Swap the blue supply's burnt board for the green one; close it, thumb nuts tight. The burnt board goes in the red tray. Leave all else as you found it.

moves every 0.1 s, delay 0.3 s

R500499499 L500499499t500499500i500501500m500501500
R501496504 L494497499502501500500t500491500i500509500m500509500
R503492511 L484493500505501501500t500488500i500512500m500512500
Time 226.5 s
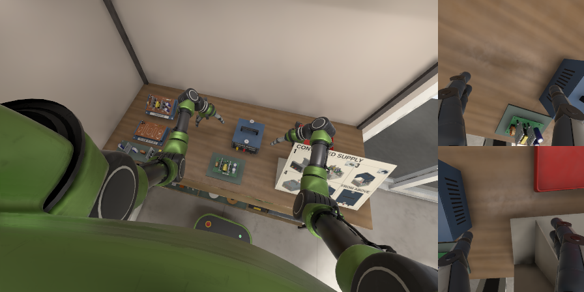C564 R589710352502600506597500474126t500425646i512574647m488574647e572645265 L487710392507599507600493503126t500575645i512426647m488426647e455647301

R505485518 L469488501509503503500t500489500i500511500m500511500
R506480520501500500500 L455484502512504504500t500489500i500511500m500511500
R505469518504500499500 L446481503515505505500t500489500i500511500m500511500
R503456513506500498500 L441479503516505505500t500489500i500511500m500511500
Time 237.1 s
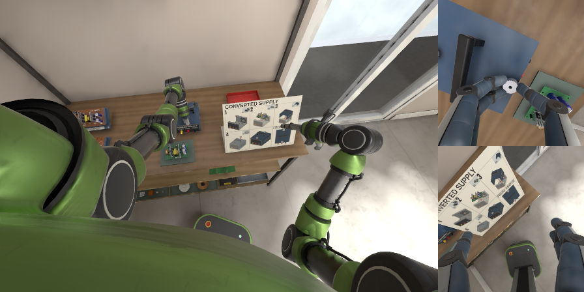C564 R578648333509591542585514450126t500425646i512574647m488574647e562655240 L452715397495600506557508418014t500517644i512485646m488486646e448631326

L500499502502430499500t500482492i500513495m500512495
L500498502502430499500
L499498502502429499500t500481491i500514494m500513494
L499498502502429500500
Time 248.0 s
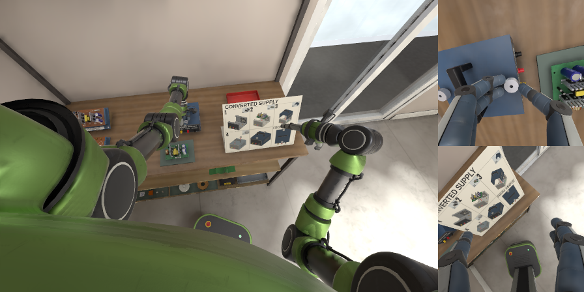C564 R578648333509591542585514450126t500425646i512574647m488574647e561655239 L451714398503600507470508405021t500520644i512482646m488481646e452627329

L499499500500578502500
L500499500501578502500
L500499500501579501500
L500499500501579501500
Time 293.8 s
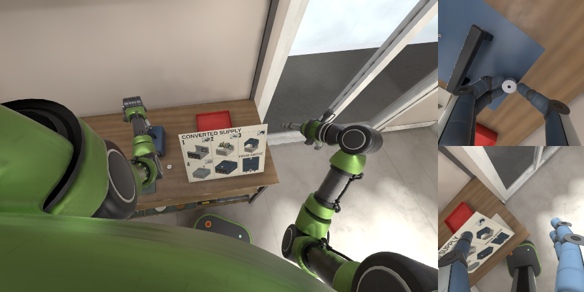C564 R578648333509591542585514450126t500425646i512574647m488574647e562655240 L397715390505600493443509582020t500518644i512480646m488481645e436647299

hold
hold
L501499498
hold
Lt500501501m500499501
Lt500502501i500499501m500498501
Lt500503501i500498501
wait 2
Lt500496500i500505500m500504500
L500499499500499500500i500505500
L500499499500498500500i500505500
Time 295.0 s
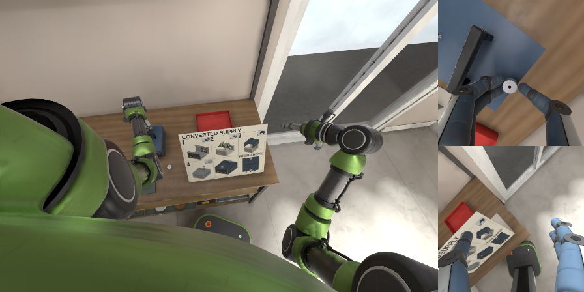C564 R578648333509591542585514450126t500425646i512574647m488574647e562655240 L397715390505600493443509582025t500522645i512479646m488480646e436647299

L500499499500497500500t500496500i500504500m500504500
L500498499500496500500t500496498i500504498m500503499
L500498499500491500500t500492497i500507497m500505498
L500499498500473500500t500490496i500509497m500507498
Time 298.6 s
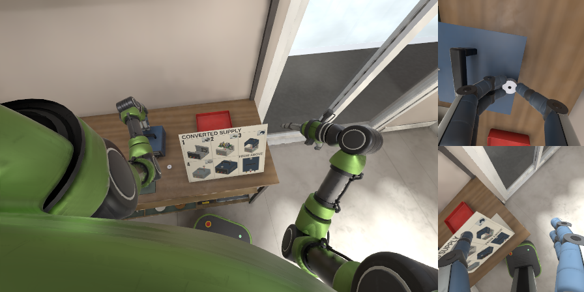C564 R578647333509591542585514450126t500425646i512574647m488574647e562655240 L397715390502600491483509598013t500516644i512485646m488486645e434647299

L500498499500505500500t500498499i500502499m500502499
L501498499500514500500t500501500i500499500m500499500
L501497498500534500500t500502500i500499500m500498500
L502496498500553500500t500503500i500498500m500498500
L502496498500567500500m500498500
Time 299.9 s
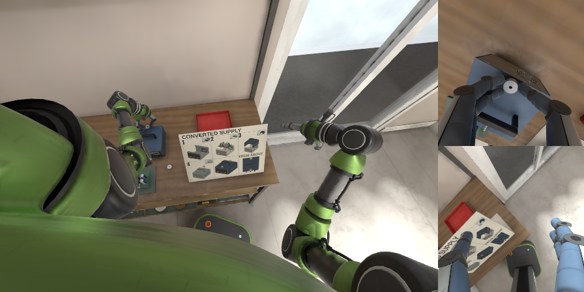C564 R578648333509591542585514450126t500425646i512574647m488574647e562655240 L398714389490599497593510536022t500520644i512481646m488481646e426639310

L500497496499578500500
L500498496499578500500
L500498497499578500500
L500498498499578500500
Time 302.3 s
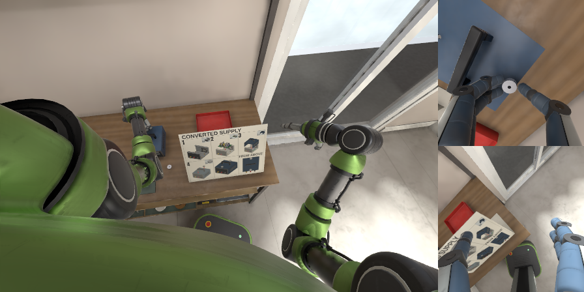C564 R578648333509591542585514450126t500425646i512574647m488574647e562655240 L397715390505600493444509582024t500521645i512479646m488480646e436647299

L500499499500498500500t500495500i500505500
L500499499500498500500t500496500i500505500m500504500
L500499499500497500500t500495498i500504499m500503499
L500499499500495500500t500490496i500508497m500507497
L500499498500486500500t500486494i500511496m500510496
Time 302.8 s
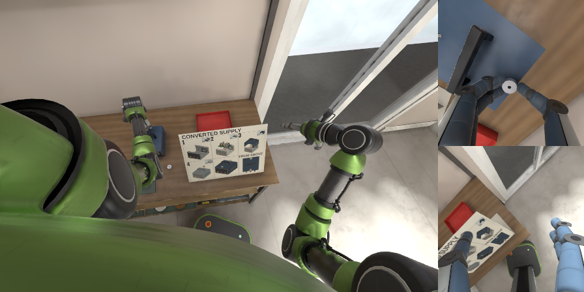C564 R578648333509591542585514450126t500425646i512574647m488574647e562655240 L397715390505600493443509581018t500517646i512482647m488483647e436647299

L500498498500467500500t500487494i500511495m500510496
L500498497500448500500t500486494i500512496m500511496
L500498497500433500500t500485494i500512496m500512496
L500498497500426501500t500483492i500513495m500513495
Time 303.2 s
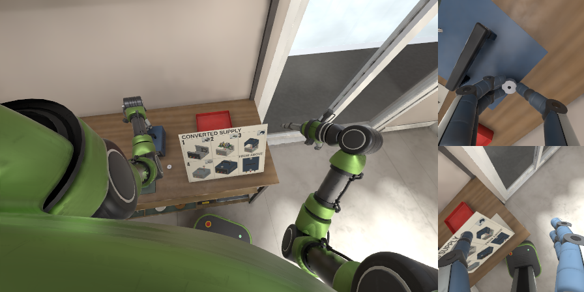C564 R578648333509591542585514450126t500425646i512574647m488574647e562655240 L397715390506600493435509576014t500515644i512484646m488484646e436647300

L501498497500422501500t500481491i500515494m500514495
L501498497499421501500
L502498497499421501500
L502498498498421501500
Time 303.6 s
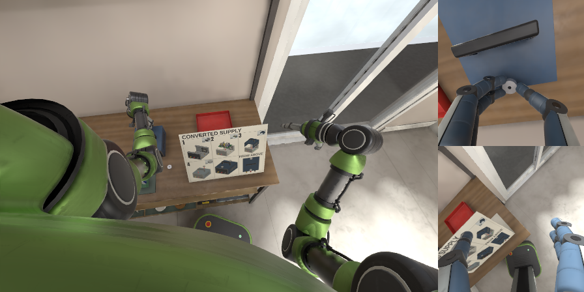C564 R578647333509591542585514450126t500425646i512574647m488574647e562655240 L397715389510599500401510502013t500515644i512485646m488485646e436643307

L502498498498421501500
L503498498499421500500
L503498499499421500500
L503498499499421499500
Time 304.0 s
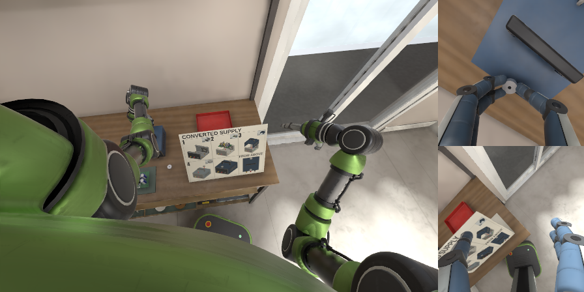C564 R578647333509590542585514450126t500425646i512574647m488574647e562655240 L397715389506600508436510424013t500516644i512485646m488486646e431634319

L503498500499421499500
L503498500500421499500
L502498501500421499500
L502498501500421498500
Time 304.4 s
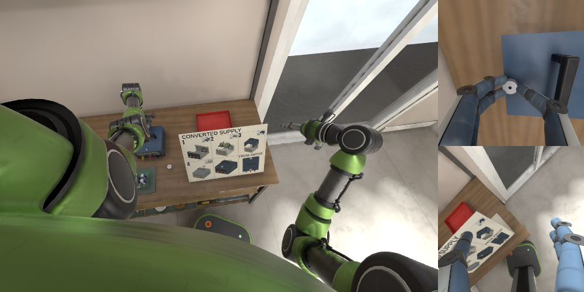C564 R578648333509590542585515450126t500425646i512574647m488574647e562655240 L397715389497600509519510402013t500516644i512485646m488486646e425625327

L502498502501421498500
L501498502501421498500
L501498502501421499500
L500498502502421499500
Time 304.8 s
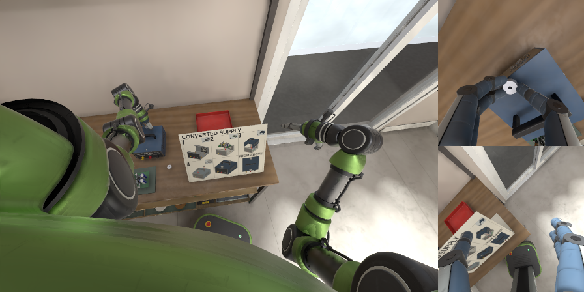C564 R578648333509591542585514450126t500425646i512574647m488574647e562655240 L397715389491600504582510444013t500516644i512485646m488486646e422627324

L500498502502420499500
L499498502502420500500
L499498501502420500500
L499498501502421500500
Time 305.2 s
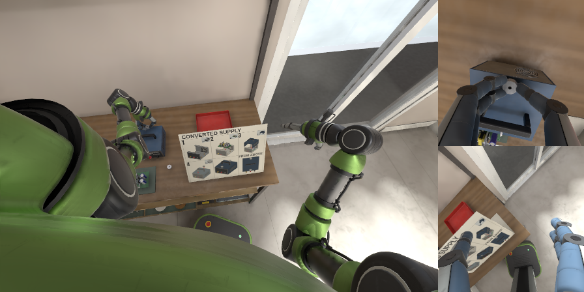C564 R578648333509591541585514450126t500425646i512574647m488574647e562655240 L398715389491599495592510539013t500516644i512485646m488486646e425638310

L498498500502424500500
L498498500502429501500
L499498500503448501500
L499498500503470501500
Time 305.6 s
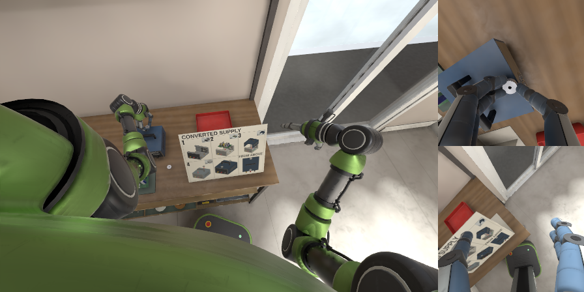C564 R578648333509591541585514450126t500425646i512574647m488574647e562655240 L397715389497599490537511592013t500516644i512485646m488486646e430644303

Lt500483493i500513495m500512495
Lt500487496i500509497m500508497
L500498500500499501500t500485494i500511496m500510496
Lt500483493i500513495m500512495
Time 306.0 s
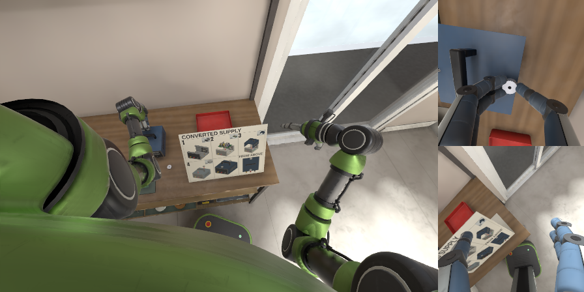C564 R578648333509591542585514450126t500425646i512574647m488574647e562655240 L397715390502600491483509598013t500516644i512485646m488486646e434647299

L500499499t500481492i500515494m500515494
hold
L500498499500503500500t500490496i500509497m500508497
L500498499500507500500t500499500i500501500m500501500
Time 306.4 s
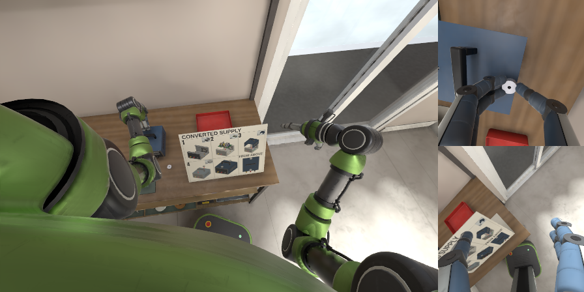C564 R578648333509591542585514450126t500425646i512574647m488574647e562655240 L397715390502600491481509598013t500515644i512484646m488485646e434647299

L500497499500520500500t500502500i500499500m500499500
L501496498500540500500t500503500i500498500m500497500
L501496498500558500500t500503500i500497500m500496500
L502497498500570500500t500502500
L502498499501576499500
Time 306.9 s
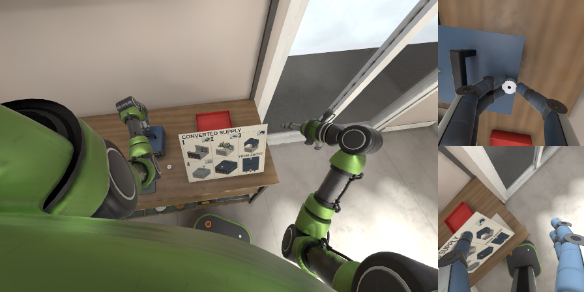C564 R578648333509591542585514450126t500425646i512574647m488574647e562655240 L397714390500600491494509599017t500517645i512482647m488483646e433646299

L502498499501578499500t500501499
L502498499501578498500
L502498498500578499500
L502498498500578499500
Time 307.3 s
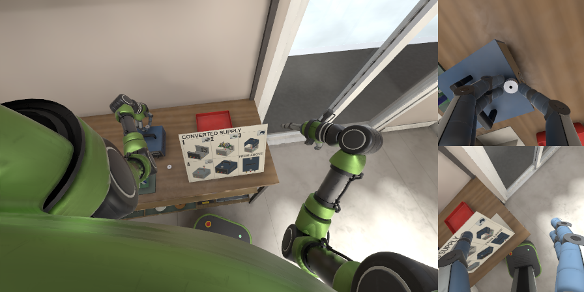C564 R578648333509591542585514450126t500425646i512574647m488574647e562655240 L397714389493599492565510575023t500520645i512480647m488480646e428642305

L502497497500578499500
L501497497499578499500i500499499
L501497496499578499500t500499500
L501498496499579499500
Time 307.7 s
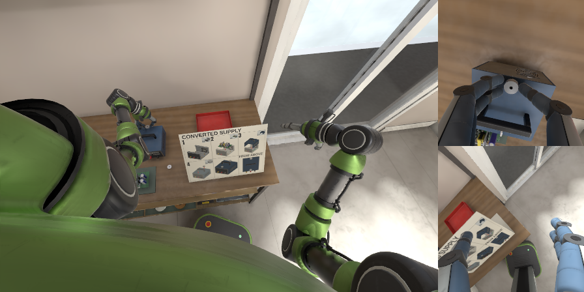C564 R578648333509591542585514450126t500425646i512574647m488574647e562655240 L397714389490599500599510508024t500521644i512480647m488480647e424636313

L501498497499579500500
L500498497499578500500
L499498498499578501500
L499498498499578501500
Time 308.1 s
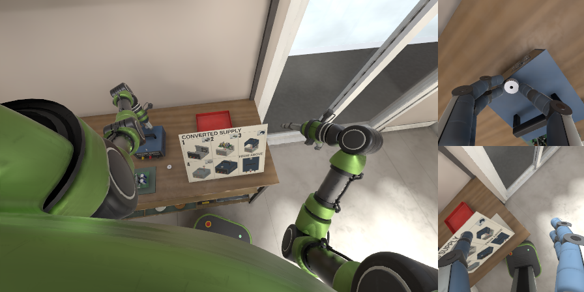C564 R578648333509591542585514450126t500425646i512574647m488574647e562655239 L397714389495600508560510421024t500521644i512479646m488480647e423626324

L499498498499579501500
L499498499500579501500t500499501
L499499499500579502500
L499499499500578502500
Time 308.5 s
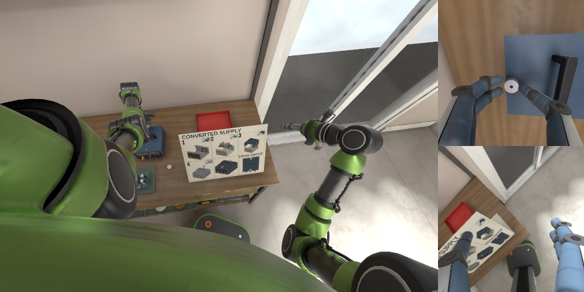C564 R578648333509591542585514450126t500425646i512574647m488574647e562655239 L397714389502600510488510401024t500521644i512479646m488480647e427628324

L500498499500578502500
L500498500501578501500t500500499
L500498500501579501500
L500499500502578501500
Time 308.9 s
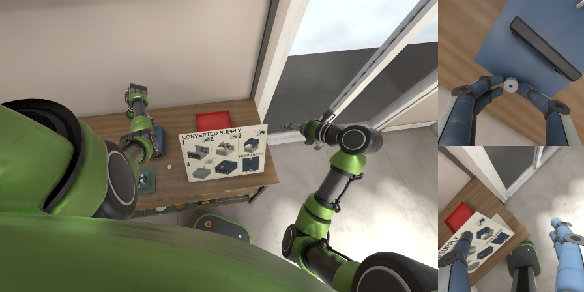C564 R578648333509591541585514450126t500425646i512574647m488574647e562655240 L397714389509599503410510457024t500520645i512479646m488480647e434639313

L501500500502576501500
L500501501502568501500t500501501m500499500
L499501501502547501500
Lt500501501i500500501
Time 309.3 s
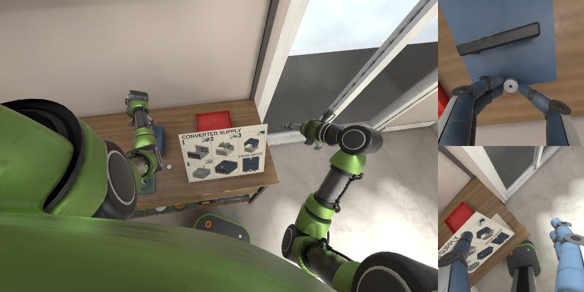C564 R578648333509591542585514450126t500425646i512574647m488574647e562655240 L397714389509599495410511543024t500520644i512479646m488480647e436645303

L500499500t500501500
Lt500501500
Lt500501500
Lt500499500i500501500m500501500
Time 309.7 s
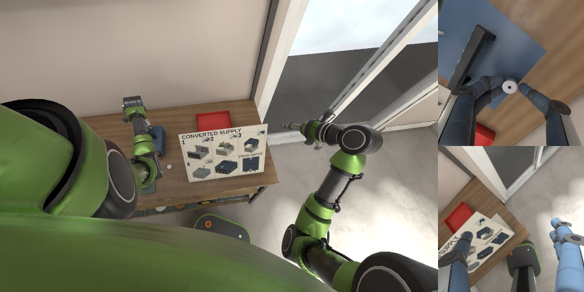C564 R578648333509591542585514450126t500425646i512574647m488574647e562655240 L397714390505600492442509581025t500521645i512479646m488479647e436647300

Lt500496500i500506500m500505500
L500499498501499500500
Lt500496500i500506500m500505500
L500499499501498500500t500499500i500502499m500501500
L500499499500497500500t500495498i500505498m500504498
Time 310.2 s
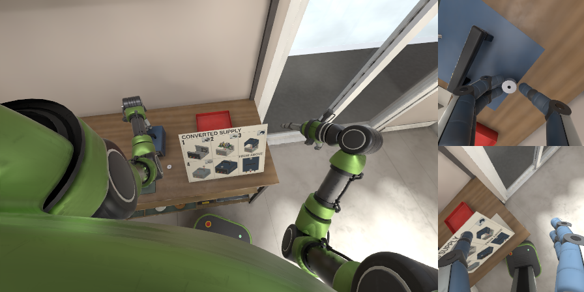C564 R578648333509591542585514450126t500425646i512574647m488574647e562655240 L397714390505600493443509582022t500520645i512481647m488481647e436647299

L500499499500495500500t500489495i500510496m500509496
L500499499500481500500t500483492i500514494m500513494
L500499498500461499500i500514494m500513495
L500498498500442500500t500484493i500515494m500514495
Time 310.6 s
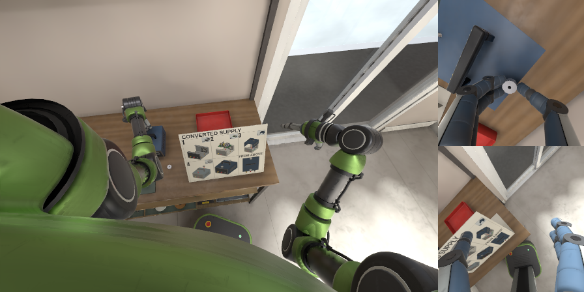C564 R578648333509591542585514450126t500425646i512574647m488574647e562655240 L397714390505600493441508580016t500517645i512483647m488484646e436647299

L500498498500430500500t500483493i500515494m500515495
L501498498500424501500
L501498498500422501500
L501498498499421501500
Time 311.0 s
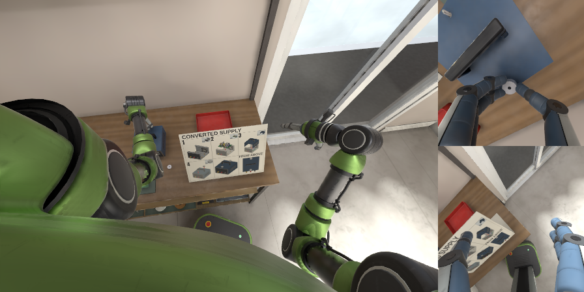C564 R578647333509591542585514450126t500425646i512574647m488574647e562655240 L397715389509600496413510548013t500515644i512485646m488485646e436645303

L501498498499421501500
L501498498499421500500
L502498498499421500500
L502498499499421499500
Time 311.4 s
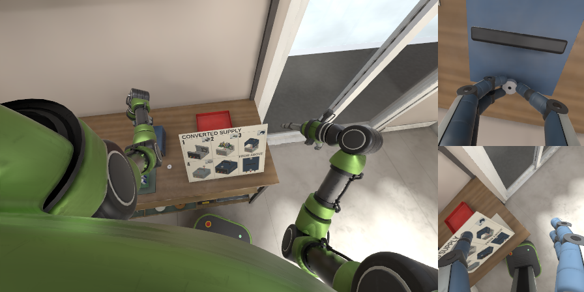C564 R578647333509590542585514450126t500425646i512574647m488574647e562655240 L397715389510599504404510474013t500516644i512485646m488485646e435641311

L502498499498421499500
L502498499499421499500
L502498500499421499500
L502498500499421498500
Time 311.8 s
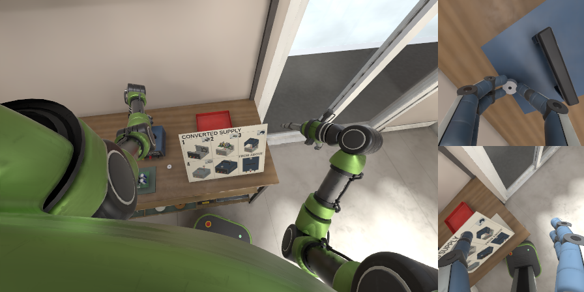C564 R578648333509590542585515450126t500425646i512574647m488574647e562655240 L397715389502599510470510405013t500516644i512486646m488486646e428629324

L502498501500421498500
L501498501500421498500
L501499501501421498500
L501498501501421498500
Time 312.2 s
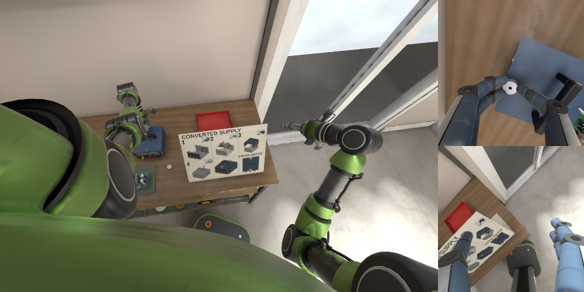C564 R578648333509591542585515450126t500425646i512574647m488574647e562655240 L397715389495599508546510412013t500516644i512486646m488486646e423625326

L501499501501420499500
L500499501501420499500
L500499501502420499500
L500499501502421499500
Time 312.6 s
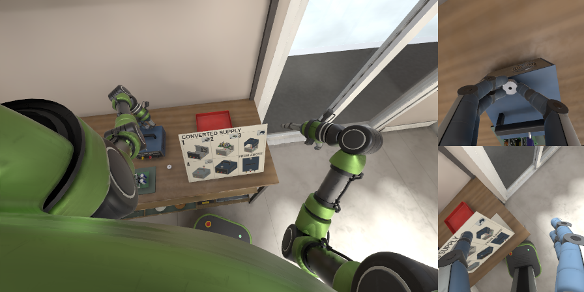C564 R578648333509591542585514450126t500425646i512574647m488574647e562655240 L397715389490600500599510491013t500516644i512486646m488486646e423634315

L500499500502421499500
L499498500502422500500
L499498500502424500500
L499497500502433501500
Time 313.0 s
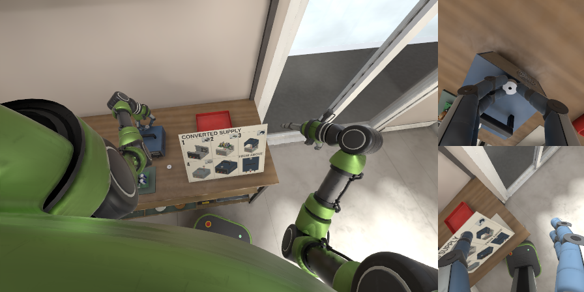C564 R578648333509591541585514450126t500425646i512574647m488574647e562655240 L397715390493599493576510564013t500516644i512486646m488486646e427641307

L500496500502455501500
L501495500
hold
hold
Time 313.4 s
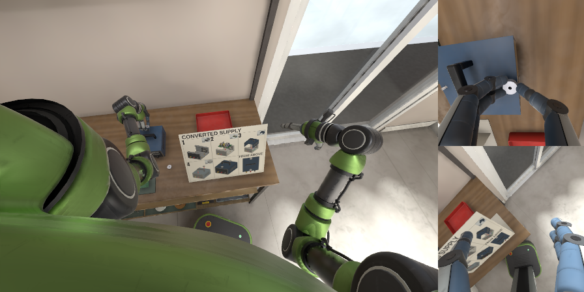C564 R578648333509591541585514450126t500425646i512574647m488574647e562655240 L397714389501600490494510599013t500516644i512486646m488486646e434647299

Lt500482492i500513495m500514494
hold
L500498499
hold
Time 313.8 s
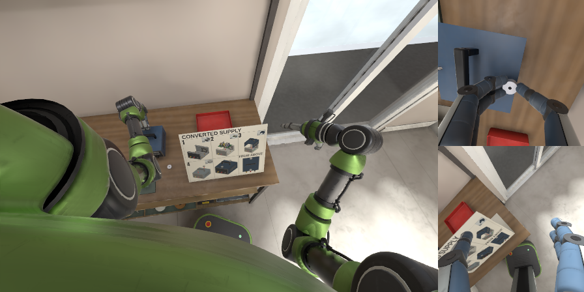C564 R578648333509591542585514450126t500425646i512574647m488574647e562655240 L397713390502600492482509598013t500516644i512486646m488486646e434647299

L500496499
L500493499
L501489499
L501485499
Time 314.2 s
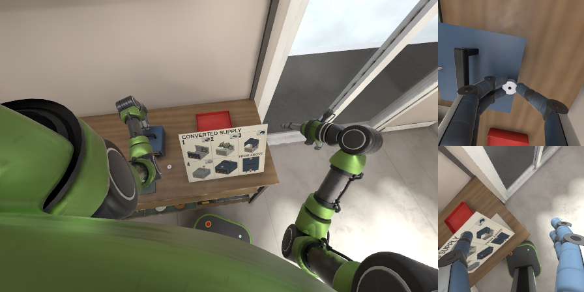C564 R578648333509591542585514450126t500425646i512574647m488574647e562655240 L397713390502600491482509598013t500516644i512486646m488486646e434647298

L504477500500501500500
L508467501500503500500
L522475507500510500500
L539493514501518500500
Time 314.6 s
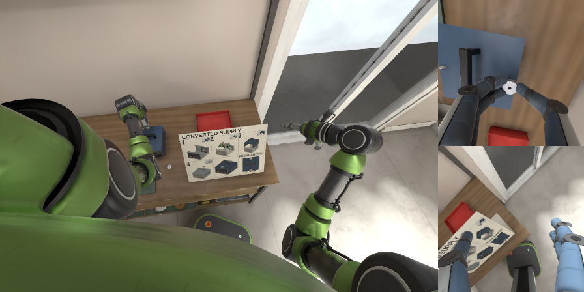C564 R578648333509591542585514450126t500425646i512574647m488574647e562655240 L397710390502600492482509598013t500516644i512486646m488485646e434647298

L553512519501524500500
L560522522501527500500
L562527523501527500500
L561530523501527499500
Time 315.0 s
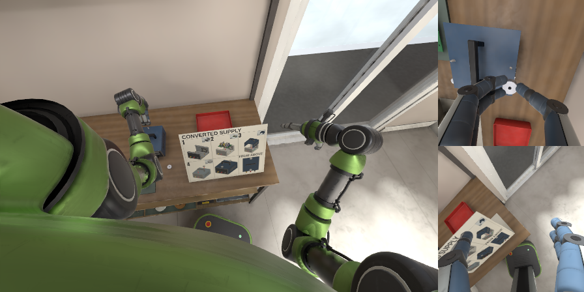C564 R578647333509591542585514450126t500425646i512574647m488574647e562655240 L405704393500600492495508600013t500516644i512486646m488485646e437647300

L552535519501523499500
L540542514501518499500
L525547508501512500500
L513549503
